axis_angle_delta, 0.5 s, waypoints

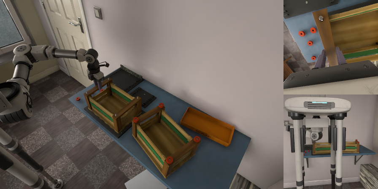R 676 22 150, 0 0 -100, 0 -100 0, 31. Base. Camera 243 -721 873, 54 46 -70, 65 -76 1

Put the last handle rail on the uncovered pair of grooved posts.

position: 0.0 0.0 -0.4; rotation: 0.01 -0.98 0.21 0.4; gripper: 0.0
